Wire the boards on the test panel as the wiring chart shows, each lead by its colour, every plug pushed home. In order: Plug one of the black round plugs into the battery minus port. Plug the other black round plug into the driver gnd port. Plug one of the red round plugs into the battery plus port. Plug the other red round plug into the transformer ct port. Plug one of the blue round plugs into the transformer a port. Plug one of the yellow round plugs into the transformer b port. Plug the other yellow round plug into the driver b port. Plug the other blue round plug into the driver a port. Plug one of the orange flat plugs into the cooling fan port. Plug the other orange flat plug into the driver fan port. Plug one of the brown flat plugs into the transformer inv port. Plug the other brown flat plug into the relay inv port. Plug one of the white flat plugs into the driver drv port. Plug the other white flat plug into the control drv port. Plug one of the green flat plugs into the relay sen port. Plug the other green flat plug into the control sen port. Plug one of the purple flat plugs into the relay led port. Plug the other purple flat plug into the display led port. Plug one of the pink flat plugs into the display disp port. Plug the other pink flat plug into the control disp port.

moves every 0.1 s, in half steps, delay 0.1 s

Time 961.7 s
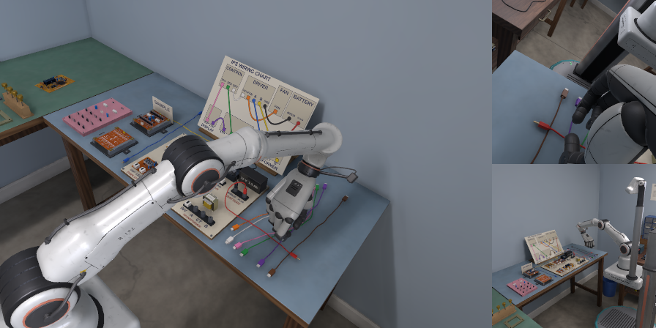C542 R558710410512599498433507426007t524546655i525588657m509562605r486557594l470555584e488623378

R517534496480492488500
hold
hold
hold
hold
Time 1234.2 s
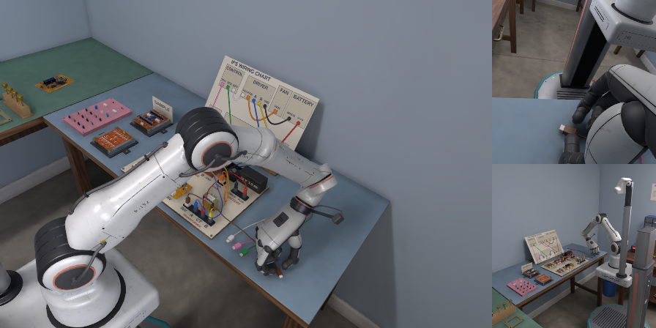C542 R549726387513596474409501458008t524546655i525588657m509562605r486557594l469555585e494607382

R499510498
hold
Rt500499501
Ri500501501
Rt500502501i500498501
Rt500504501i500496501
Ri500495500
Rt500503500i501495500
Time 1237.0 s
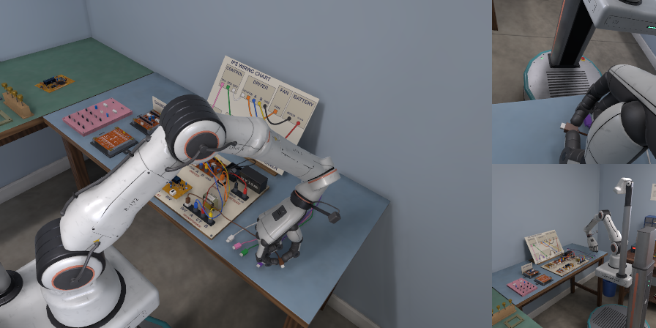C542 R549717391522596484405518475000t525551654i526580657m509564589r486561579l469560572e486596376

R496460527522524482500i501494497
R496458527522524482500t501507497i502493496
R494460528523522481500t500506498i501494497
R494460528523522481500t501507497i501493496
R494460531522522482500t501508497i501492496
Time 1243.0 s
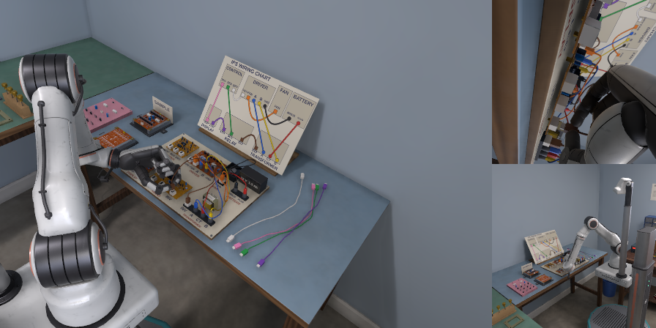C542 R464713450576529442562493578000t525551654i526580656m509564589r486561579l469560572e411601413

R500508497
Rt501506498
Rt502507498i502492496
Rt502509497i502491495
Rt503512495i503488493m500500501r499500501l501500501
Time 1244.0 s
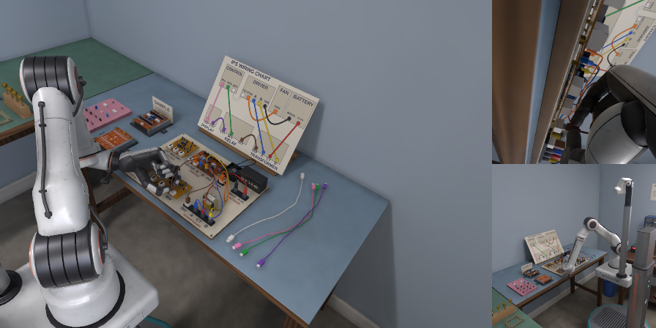C542 R464715450577530444562488578000t523552653i526580656m509564590r485561580l469559573e410602414

R502520493506500492500
R502522493503500495500t506524487
R501520494
hold
hold
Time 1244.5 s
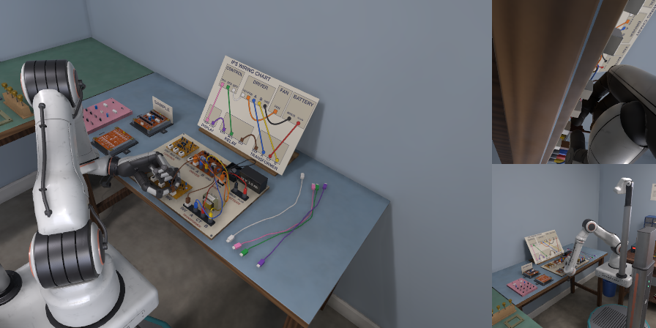C542 R464718450578530445561481577000t518554652i526581657m509564589r486561580l468559572e408606417

hold
R501506494t505512495i503486493
R501502494t500500499i500499500
Rt500499500i500501500
Rt500498500i499501500
Rt501498500i500501499
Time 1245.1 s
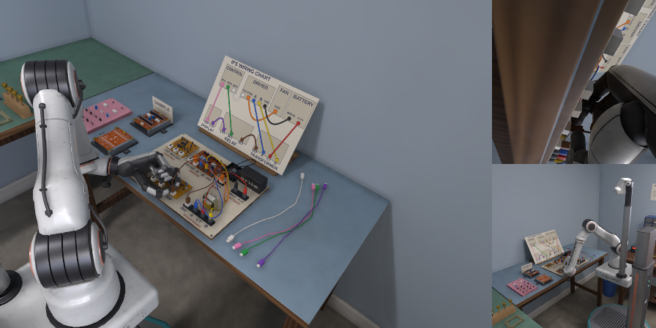C542 R464718450578530445561482577000t517553652i525583658m509564589r486561580l468559572e408606417

R500498497t500497500i500501499
R493490503t503495501i500504499m500498506r500499502l501498504
R483482511t504496502m500497510r500497509
R479470515503500500500t505497502m500497511r500499507l501498508
R479462515m499500509r500499504l501499506
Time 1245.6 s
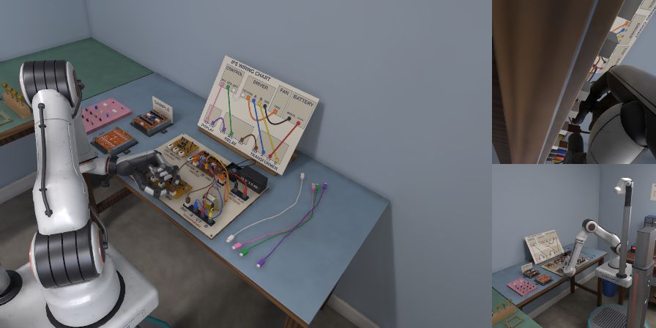C542 R462716451578529445561482577005t520548653i525587656m509562595r486559583l469557575e407606416

R479450515i500499500m499501506r500500503
R480448514500502500500t501500500m500500503r500500503l500500502
R488466507m500500502r500500503l500500503
R496488501r500500503
Rr500500503l501500502
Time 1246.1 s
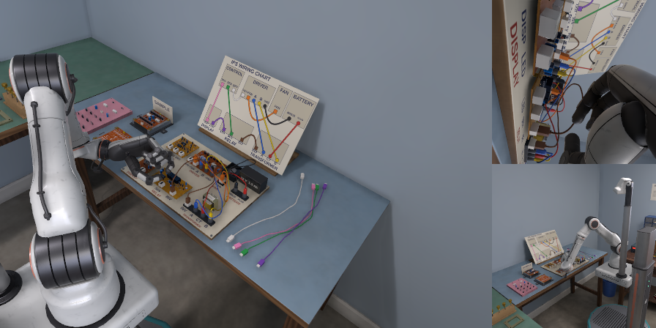C542 R457705455578530445562481576006t524547654i525587657m509561604r486558591l469556583e407600411

Rm500501501r500499502l501499501
R502492499503500500500t501499500i500501500r500499502
R504454505512504506500
R508412509524510511500t500499500
R519394513533514515500
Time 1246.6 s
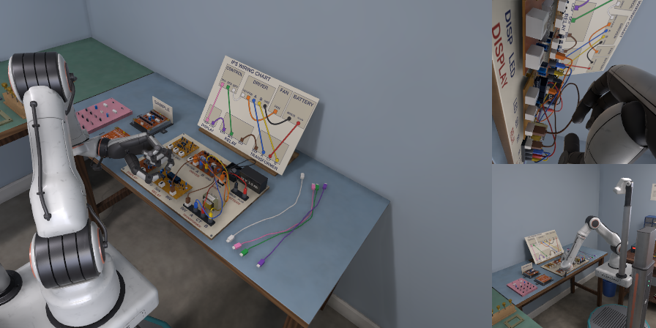C542 R457702456577533445563479575008t525546654i525588657m509562605r486557594l470555584e408597409

R533402515533514515500
R558424515530512514500
R584446514530512512500
R600468512530512512500
R607482511530512512500
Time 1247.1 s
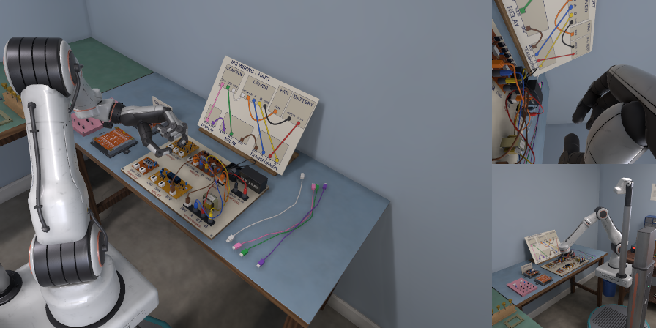C542 R471680461562561451576468557008t524546654i525588657m509562605r486557594l470555584e424581390

R608490510533512512500
R606492509533512512500
R607490508533512512500
R610492509533510512500
R607492508533510512500
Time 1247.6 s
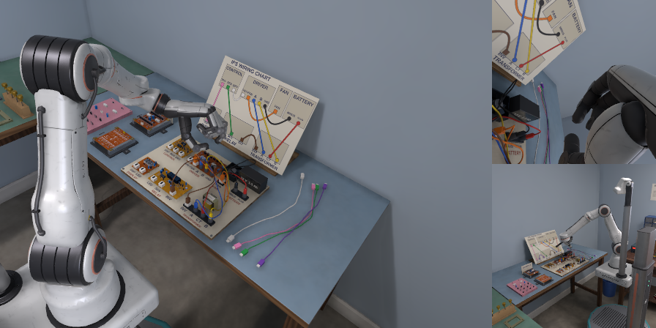C542 R497678464549579463586465538008t524546654i525588657m509562605r486557594l470555584e432579385

R607494508533512512500
R607496508533512512500
R607502508533512512500
R605512512533512512500
R599528515532510510500
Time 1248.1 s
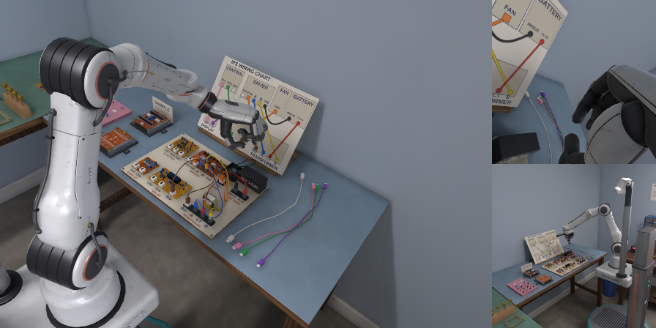C542 R525678468534593484593469518008t524546654i525588657m509562605r486557594l470555584e442578382

R592544515532512510500
R588556516533512512500
R585562519534512511500
R582566518534512511500
R578568517533512512500
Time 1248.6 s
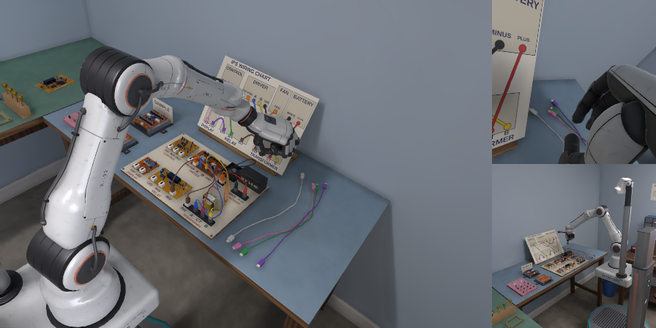C542 R550690474522597508598478499008t524546654i525588657m509562605r486557594l470555584e455584388

R578568517533512512500
R579570518533512512500
R575570519533512512500
R563570514529512510500
R547566511525510508500
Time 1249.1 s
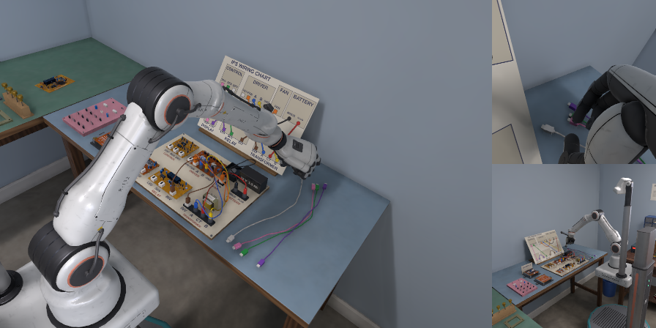C542 R572710482511592537598495482008t524546654i525588657m509562605r486557594l470555584e475599396

R525542505517506505500
hold
hold
hold
hold
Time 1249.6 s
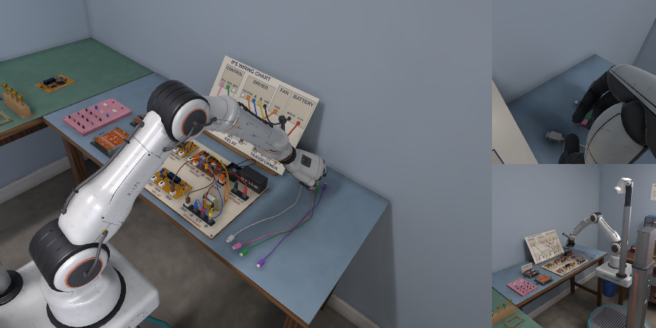C542 R577716483510589545598500478008t524546654i525588657m509562605r486557594l470555584e478602397

hold
R497500500
hold
R497500500
hold
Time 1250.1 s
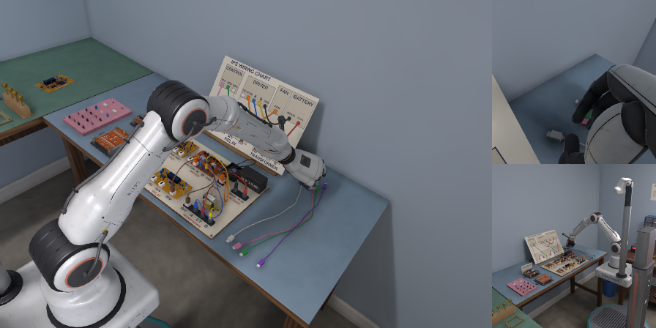C542 R577717484510589545598500478008t524546654i525588657m509562605r486557594l470555584e478603397

hold
hold
R504516517498500501500
R509532534497498503500
R508542532
R505534516499498498500
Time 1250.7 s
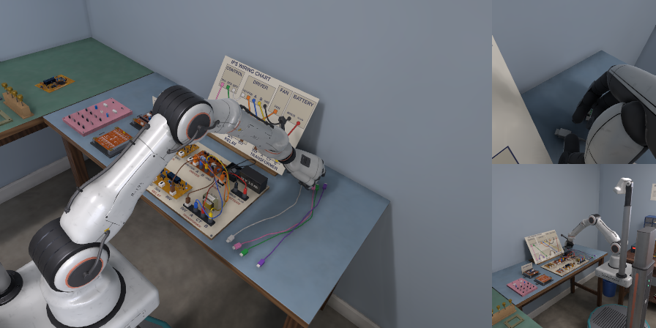C542 R578722488508590544598501479008t524546654i525588657m509562605r486557594l470555584e480607400

R501528504
R500520500
R500510500
R499504498
Ri499500500
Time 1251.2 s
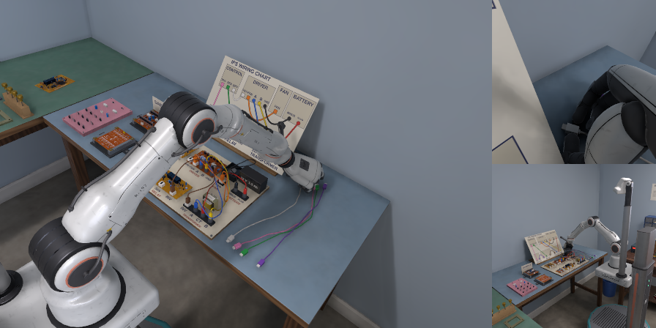C542 R579727490509590543598500480008t524546654i525588656m509562605r486557594l470555584e482612403

Rt500499501
Rt500502501i500498500
Rt500504501i500496501
R499506498
Rt500503500i501495500
Rt500503500i501495500
Ri500495500
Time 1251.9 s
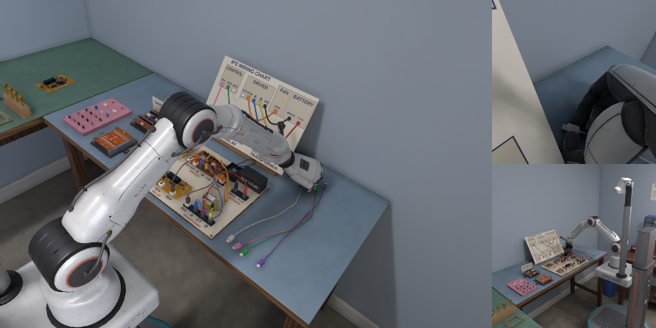C542 R579727490509590544598500480002t525550654i526583657m509562605r486557594l470555584e482612403

Rt499498500i499500500
Rt500503498i501496498m500500498r500500498l500501499
R497508497t501508496i502492495m500499495r500500496l501501496
Rt501512495i502489494r500500496
Rm500500495r500500496l501501496
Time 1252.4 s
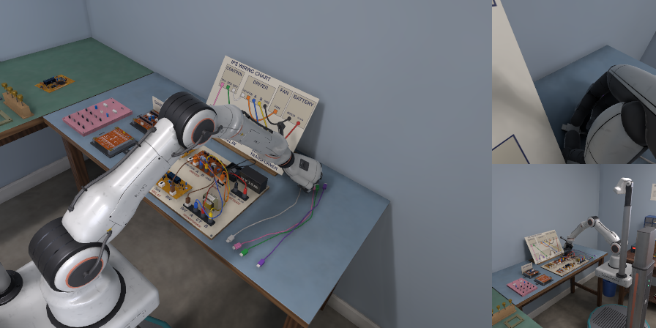C542 R579728490509590544598500479000t526551653i527580655m509561602r486557591l470556582e482612403

Ri502489495m500500495r500500496l501501496
Rt500512496r500501496
Rm500500496r500501496l500501497
Rm500500496r500501496l500501497
hold
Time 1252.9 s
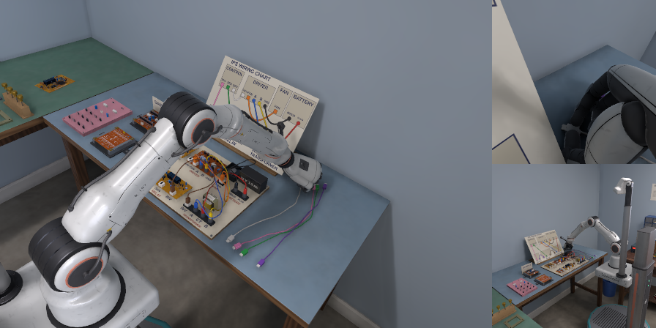C542 R578728490509590544598500480000t526551653i527580656m509561595r486558585l470558576e482612403

Rm500501496r500501496l500501497
R499498498
R499492496
R501484494t501511495m500502498r499502499l500501499
R500468490t501507497i501492496r499502499
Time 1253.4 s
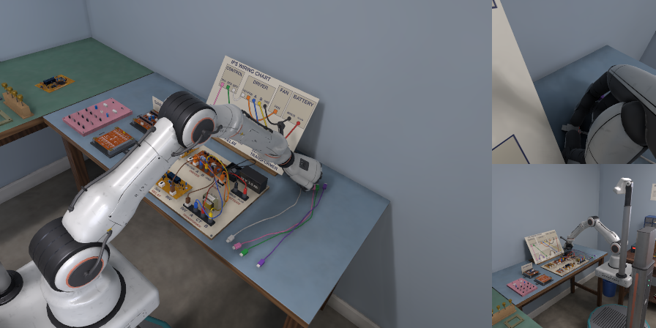C542 R578727490509590543598500479000t524552654i527580656m509563590r486559581l469559573e482612403

R496456485t501503499i500495498r499502499
R490442478494496499500
R486432470489492499500r500501499
R482420458485490497500t501506498i501494497
R476416448480488498500t501507497i501493496
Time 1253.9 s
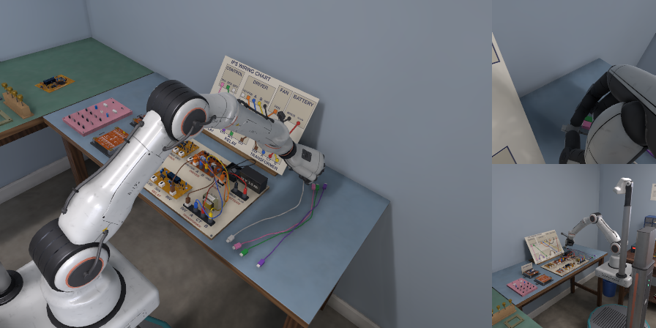C542 R576713484509592539599498483000t525551654i526580657m509564589r486561579l469560572e478603398

R473414445479486496500t501509496i502491495
R470416444479486496500t501510496i502490495
R466418442477486498500t501511495i502489494
R462418443477486498500
R456420446477486498500t502513494i503487493
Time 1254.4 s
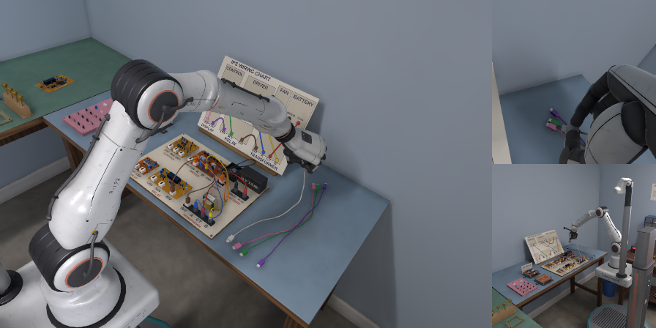C542 R567688467509597521600491498000t525551654i526580656m509564589r486561579l469560572e463585383

R451424447477486498500
R447424448477486498500
R444426447476486499500
R444428447476488499500
R444428447477488498500
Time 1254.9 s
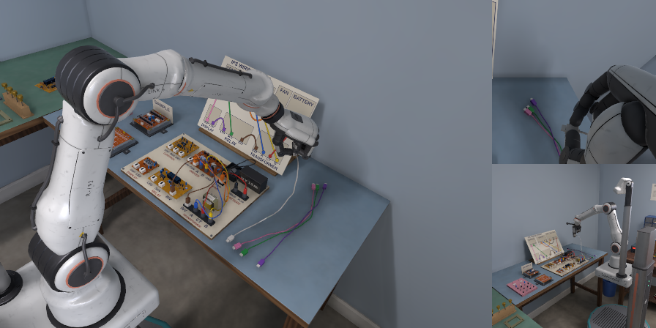C542 R554668452512599502599488512000t525552654i528580657m509564589r486561579l469560572e448575369

R443426446477486498500
R445426445477486498500
R447428448477486498500
R447430450477488498500
R452436454479488499500
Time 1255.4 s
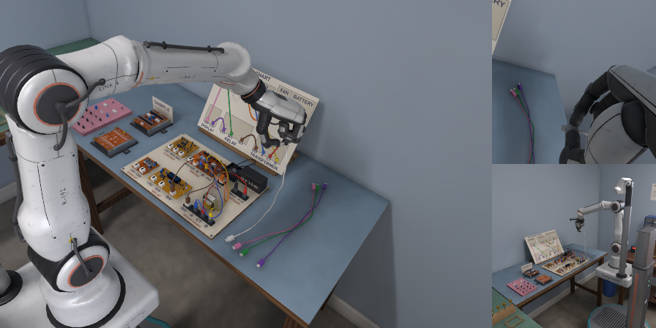C542 R541651439516598487596487525000t525552654i528580657m509564589r486561579l469560572e436572357

R455438457480488501500
R459440459482490500500
R464442465483492498500
R468446470483492498500
R473450473484492500500
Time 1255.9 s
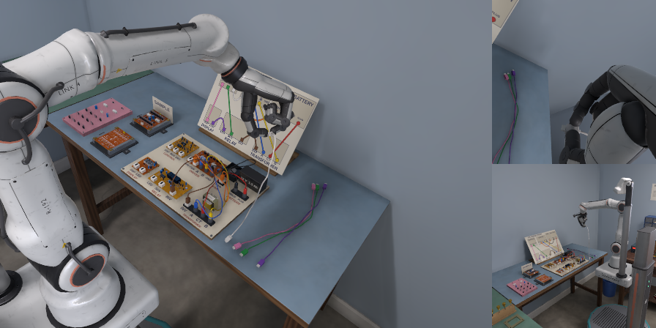C542 R530635428521594474593489536000t525552654i528580657m509564589r486561579l469560572e427571345

R474450475486492499500
R477450478487494500500
R479450481487494500500
R479450481487492500500
R479452481489494499500
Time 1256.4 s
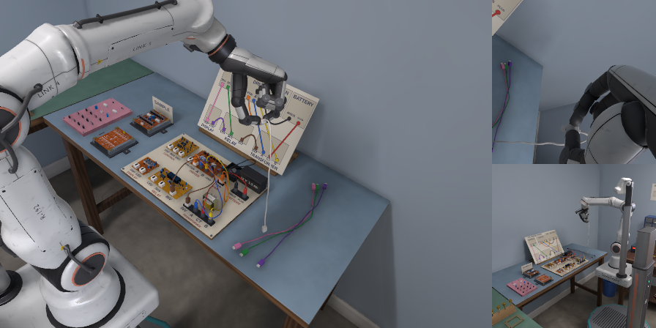C542 R524621421525590464590493544000t525552654i528580657m509564589r486561579l469560572e423572340

R481452480489494499500
R481452480489494499500
R481452480486494499500
R478448479486492499500
R482452481489492499500
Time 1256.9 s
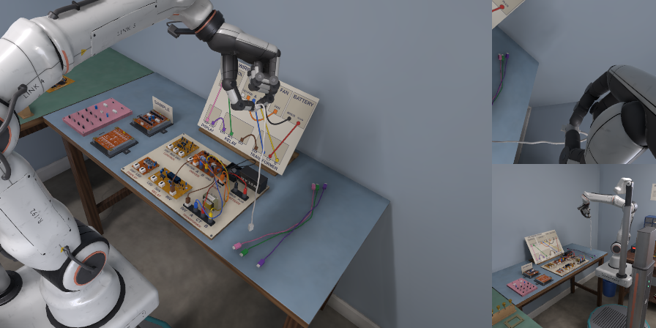C542 R518608415530585457586496551000t525552654i528580657m509564589r486561579l469560572e422573336

R489470486t502511496i500489494
R496490495496500501500t503512495i501488493
Ri502487493
Rt502509496i502491495
Rt501505498i500494497
